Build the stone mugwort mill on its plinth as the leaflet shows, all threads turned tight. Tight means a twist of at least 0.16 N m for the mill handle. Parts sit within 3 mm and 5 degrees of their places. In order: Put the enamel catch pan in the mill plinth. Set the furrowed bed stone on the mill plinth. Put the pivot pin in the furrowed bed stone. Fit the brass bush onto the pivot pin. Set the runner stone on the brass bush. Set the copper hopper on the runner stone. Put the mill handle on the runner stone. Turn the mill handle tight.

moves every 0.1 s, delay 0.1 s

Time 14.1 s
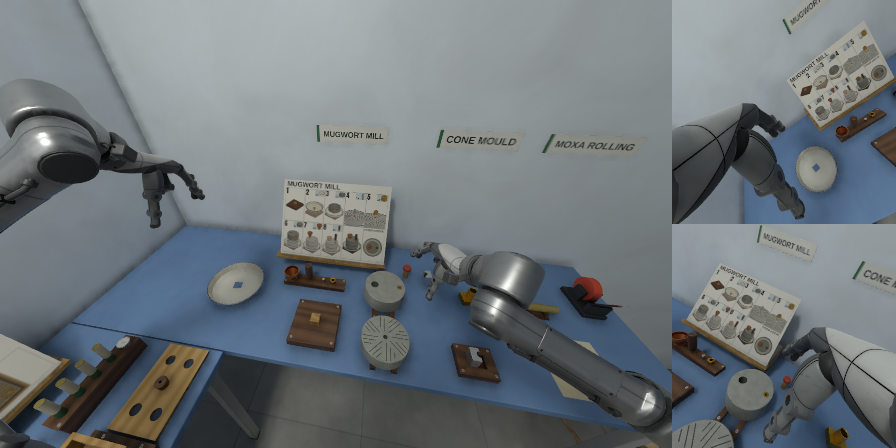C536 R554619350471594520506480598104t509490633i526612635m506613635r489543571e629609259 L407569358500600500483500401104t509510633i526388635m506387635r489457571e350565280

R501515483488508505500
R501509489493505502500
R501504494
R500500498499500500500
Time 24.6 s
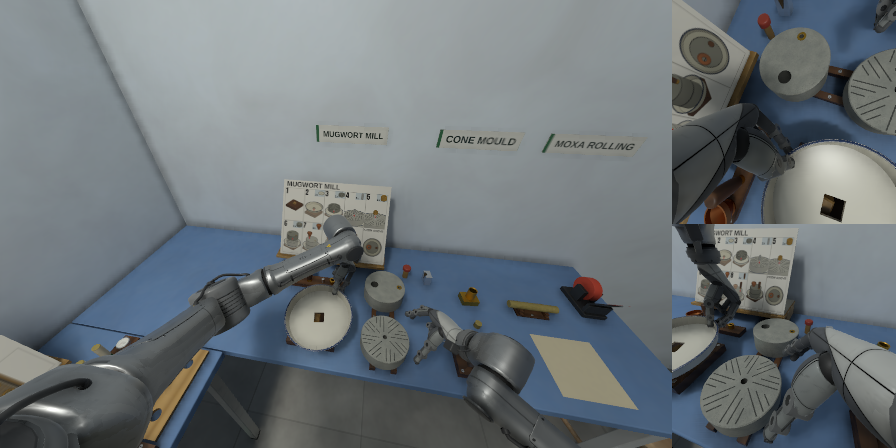C536 R550656330448585512517497599104t509490633i526612635m507613635r489543571e620629225 L497658369462582458445443439000t517457634i524443634m502446633r489453560e431611323

L499498499499500501500t499468484
L499500500498502501500t499468484
L500503500496505501500t499468484
L500507501494508501500t498468484
L499509502493509502500t498468484
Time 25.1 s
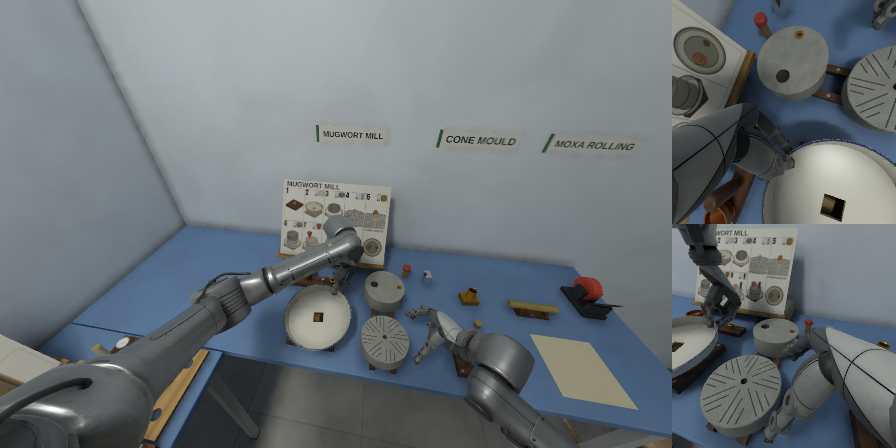C536 R550656330448585512517497599104t509490633i526612635m507613635r489543571e620629225 L497659369459580457443440444000t517457634i524443634m502446633r489453560e434610324

L499509501494508502500t498468484
L499507500496505501500t497468484
L499505499498503500500t497468483
L499505499500501499500t497468484i497517492
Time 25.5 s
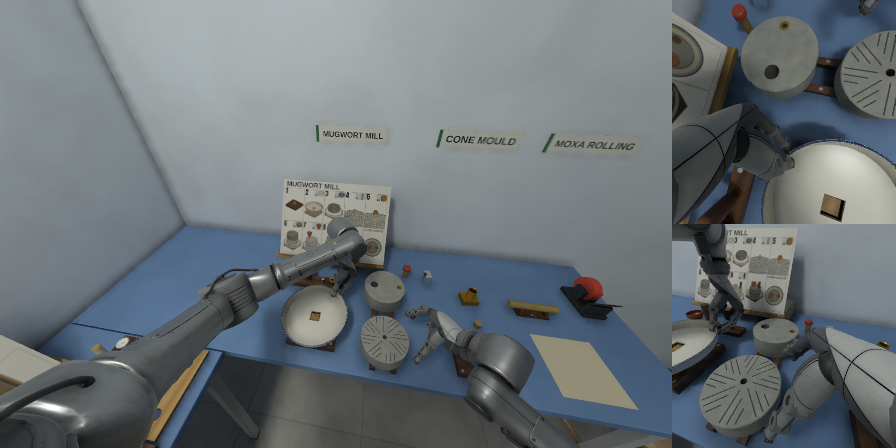C536 R550657330448585512517497599104t509490633i526612635m507613635r489543571e620629225 L496663370454576455439436454000t517457634i524443634m502446633r489453560e436609325

L499507499t496468484
L499507499501500499500t496468484i500516493
L499506498502499497500t496468483i504514494
L499505498504499495500t495468484m503511494
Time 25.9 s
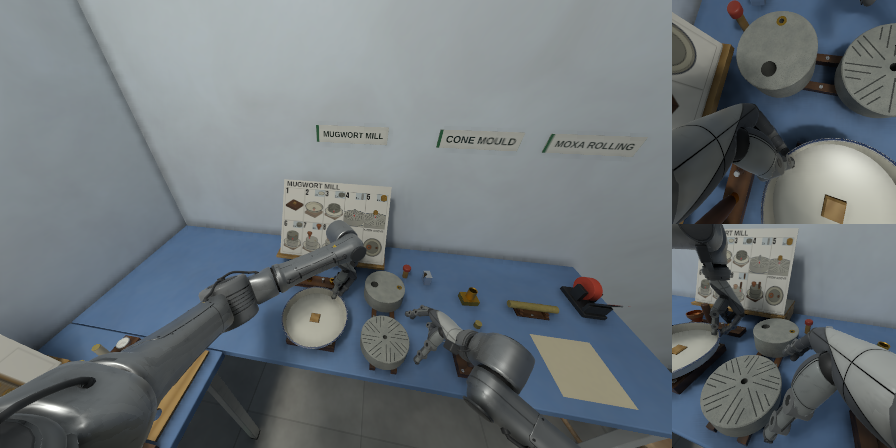C536 R550656330448585512517497599104t509490633i526612635m507613635r489543571e620629225 L496666370454578457437437454000t517457634i520443634m502446633r489453560e436610324

L498503498505499494500t495468484i497516492
L497502499506499492500t494468484i496517492
L498502499506499493500t494468484i499516493
L498501498504500495500t494468483i503514494
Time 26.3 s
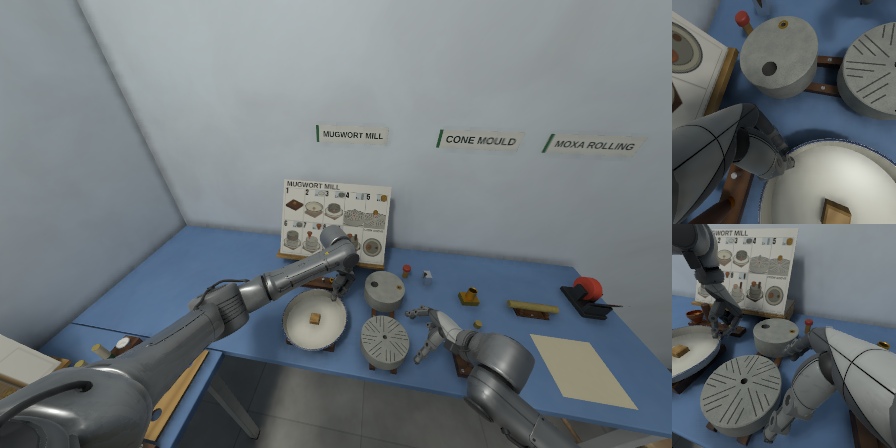C536 R550656330448585512517497599104t509490633i526612635m507613635r489543571e620629225 L496669370464586463431449448000t517456634i518443634m502447633r489453560e428616320

L499500498502500497500t493468483i502515493
L500500499501499498500t492469483i499516492
Lt492469484i498517492
L499499499t492468484m503509495
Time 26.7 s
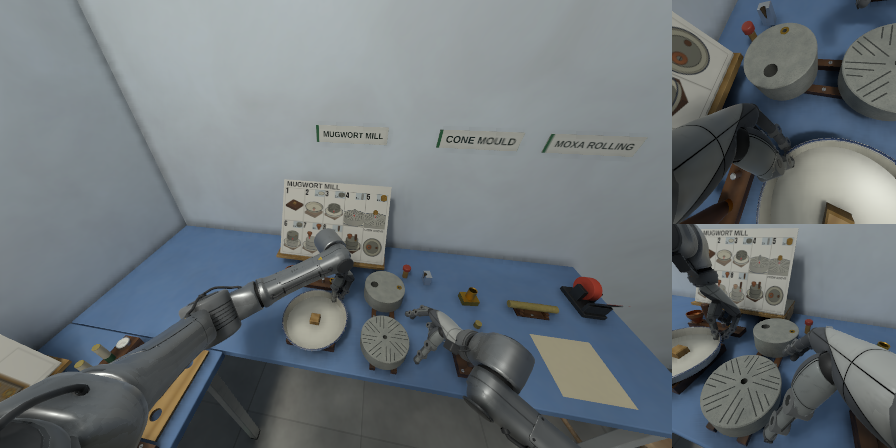C536 R550656330448585512517497599104t509490633i526612635m507613635r489543571e620629225 L496669370468588466430454446000t517457633i524443634m502447633r489453560e427617319

Lt492468484
Lt492469484m503509495
L499500499501500499500t498477490i498513494m502507496
L499499499t497492497i499504498m499503498
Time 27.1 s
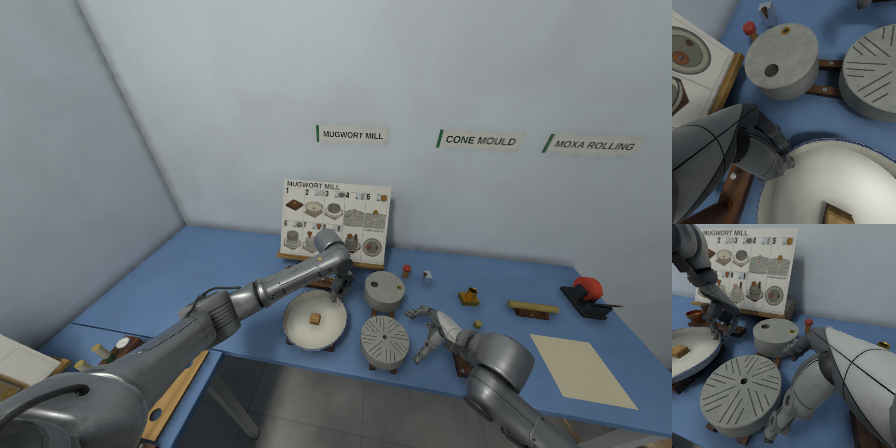C536 R550657330448585512517497599104t509490633i526612635m507613635r489543571e620629225 L496669370468589466430454446000t517457633i524444634m507445634r489453560e426617318

L499498499500500500500t500499500i500499500m496501499
Lt500501500
L499497499i500499500m499500500
L499490499t500500499m500499500
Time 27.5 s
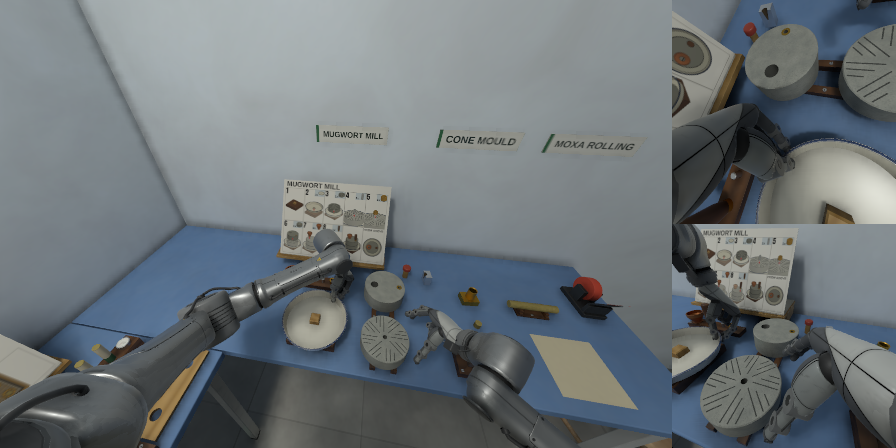C536 R550657330448585512517497599104t509490633i526612635m507613635r489543571e620629225 L496669370468589467429455446000t517459634i524442635m503445633r489453560e426617318

L500482499t500502500i500497500m499497500
L501472496501498498500t499506500i500493500m500492500r500502503
L502466492501495496500t498510501i501488500m501486501r500503507e490494503
L504473486501492493500t498512500i501486500m503484500r500503507
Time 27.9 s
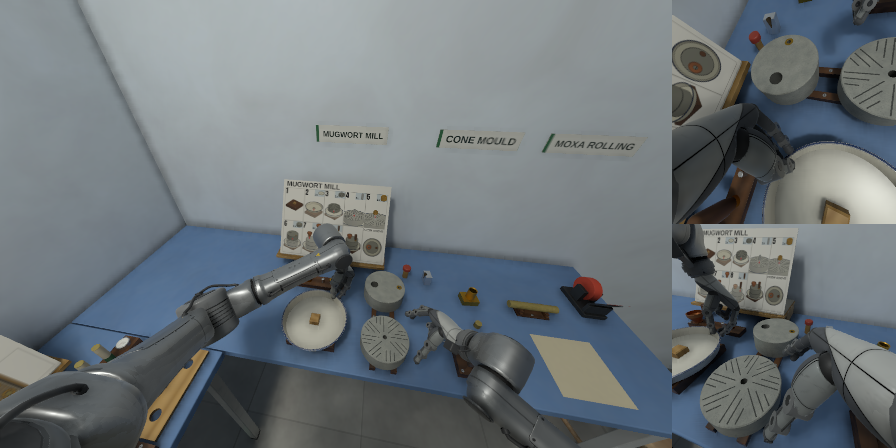C536 R550657330448585512517497599104t509490633i526612635m507613635r489543571e620629225 L497662369470589467430456444007t517461634i524437635m503440634r489454561e425616319

L506484482502489490500t498512500i501488500m503486501r500501506
L507492481503486489500t498511500i501490501m502489501r500500504
L507495481503486489500t498511501i500491501m501490501r500500503
L508496480502487489500t498511500i500490500m501490500
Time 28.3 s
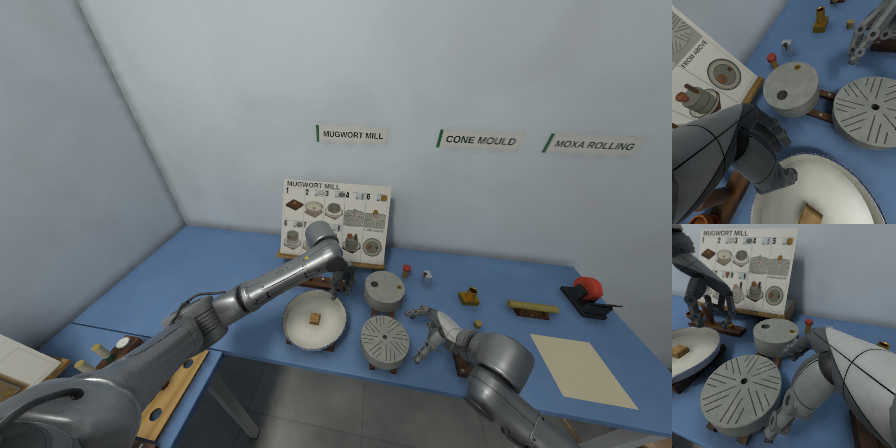C536 R550656330448585512517497599104t509490633i526612635m507613635r489543571e620629225 L501654362490594468435469430042t514477634i526419636m506420635r489456570e418622312

L508496479502487488500t498511500i500490500m501490500
L508496479503486488500t498511500i500489500m500490500
L507496479503486489500t498511500i500489500m500489500
L508496479503487489500t498511500i500489500m500489500
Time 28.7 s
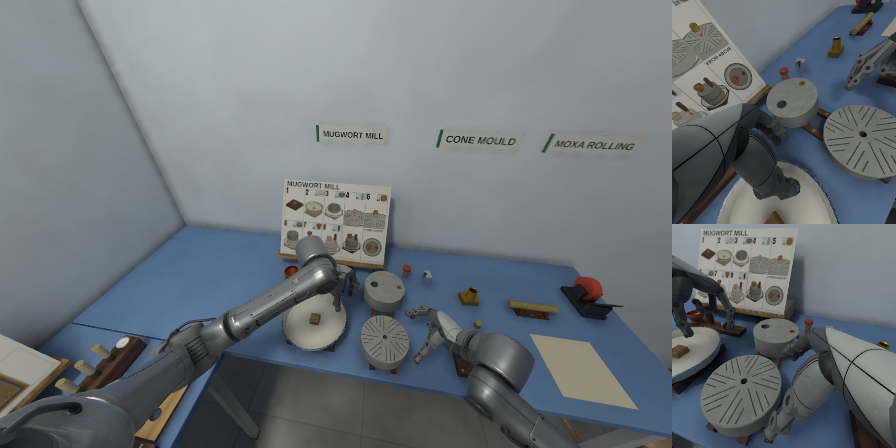C536 R550656331448585512517497599104t509490633i526612635m507613635r489543571e620629226 L505652354513595472447483417069t512492634i525406636m507407635r489456571e416632300

L508497479503487489500t498511499i500490500m500489500
L508497479503486489500t498510499i500490500m500490500
L509497479503487488500t499510499i500492499m500490500
L508497479503487488500i500495499
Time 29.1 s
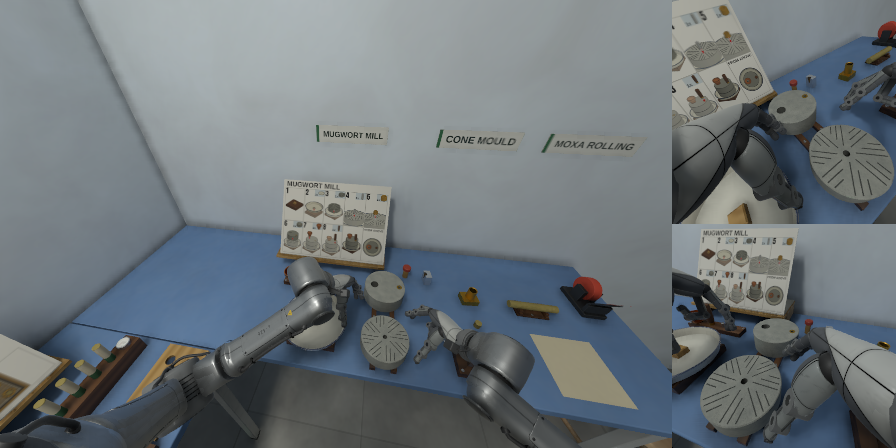C535 R550656331448585512517497599104t509490633i526612635m507613635r489543571e620629226 L510650346534592481463494407098t509506634i526390636m507392636r489456571e417642284

L508499479502487489500
L507503481502489491500
L506508485502491492500
L503512491501494495500
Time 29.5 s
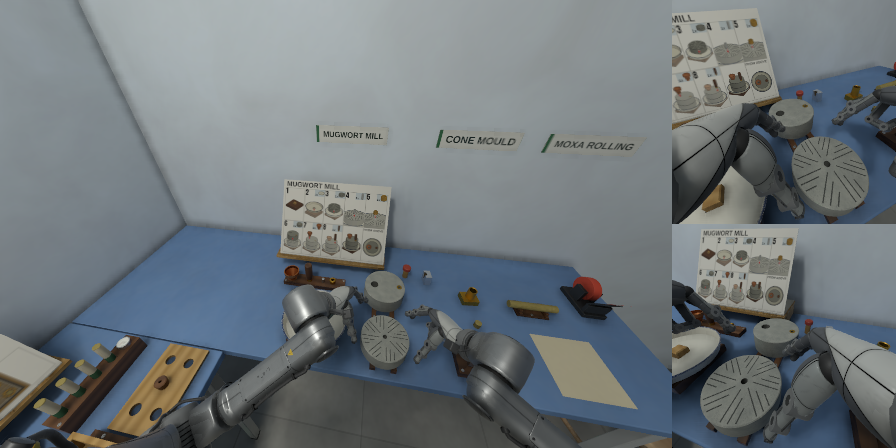C535 R550656331448585512517497599104t509490633i526612635m507613635r489543571e620629226 L514651338550586492480502402104t509510633i526388635m507388636r489456571e421649267

L501514496
L500511499
L499507500
hold
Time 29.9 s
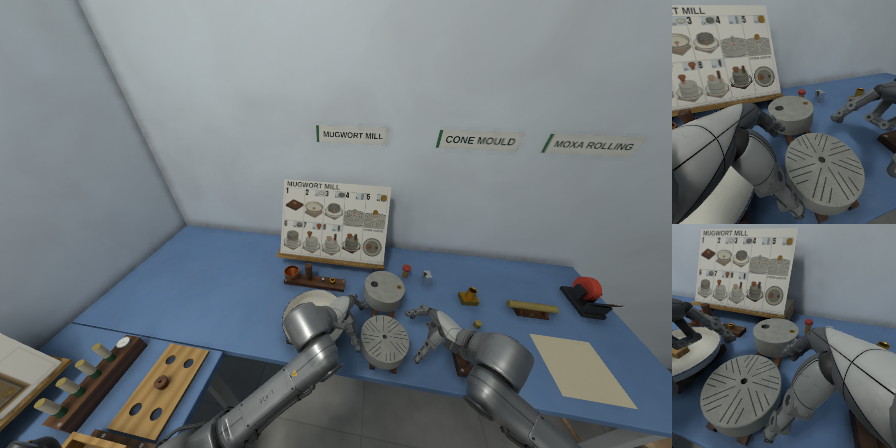C535 R550656331448585512517497599104t509490633i526612635m507613635r489543571e620629226 L515656337553585494484503401104t509510633i526388635m507387636r489456571e422650263

hold
hold
R498506500 L500506499
R497513500 L500513500
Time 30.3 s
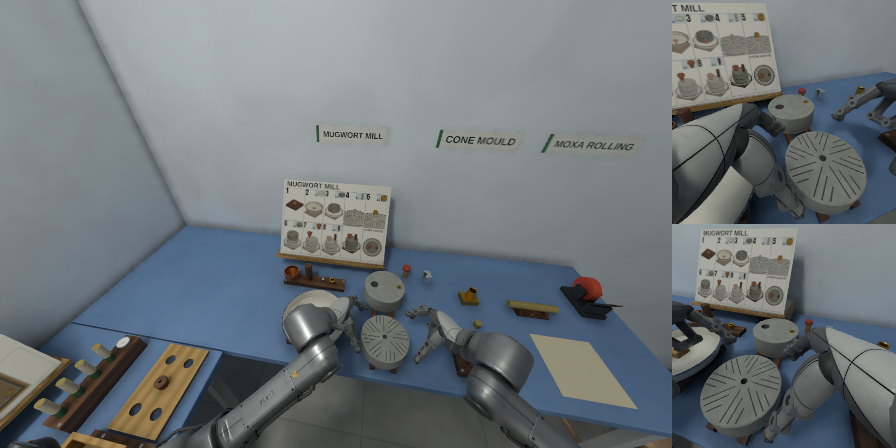C535 R550657331448585512517497599104t509490633i526612635m507613635r489543571e620629226 L515656337553585494484503401104t509510633i526388635m507387636r489456571e422651262

R496519500 L501519500
R494522501 L502523499
R493520501 L504521498
R494515501 L505515498
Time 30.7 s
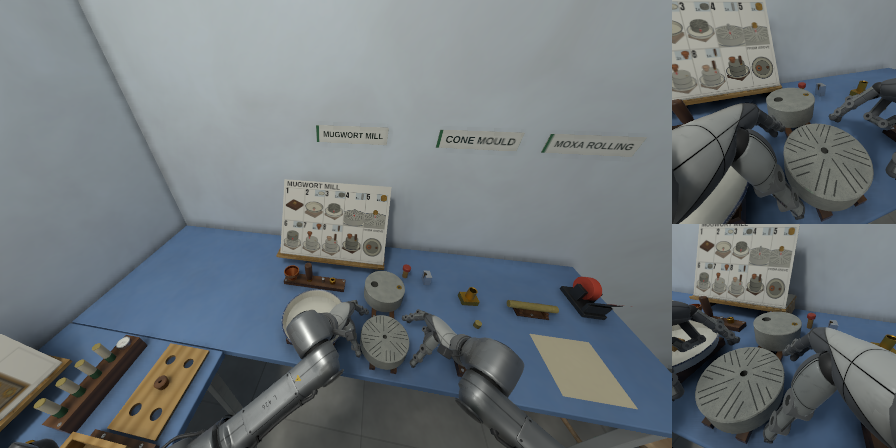C535 R549664331448585511517497599104t509490633i526612635m507613635r489543571e616632225 L515664337553585494483503401104t509510633i526388635m507387636r489456571e422651260

R496508500 L503507499
hold
hold
hold
hold
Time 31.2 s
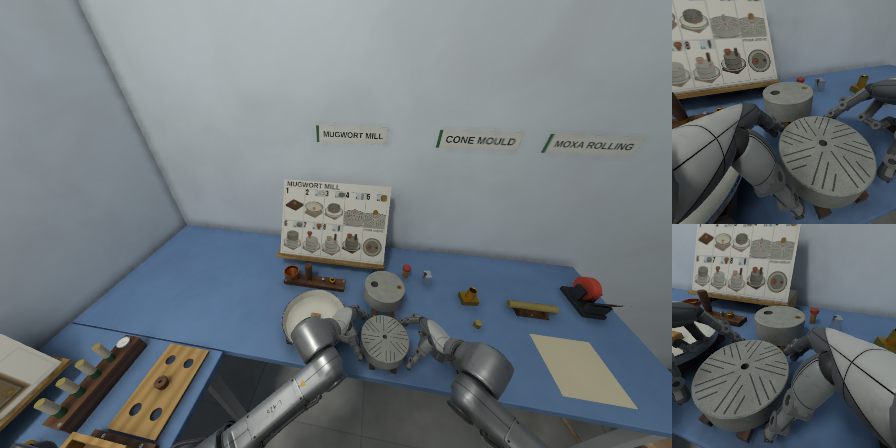C535 R547669332448585512517497599104t509490633i526612635m507613635r489543571e614634224 L517668337553585494484503401104t509510633i526388635m507387636r489456571e423652258

hold
R498499500
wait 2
R499499499
hold
R498499499t501504501i500498501m500498500 L500500499t501496501i500502501m500502500
R494499500t501507501i500495501m500495500 L504500498t501493501i500505501m500505500
R490499501i500496500m500495500 L508499498e505500504
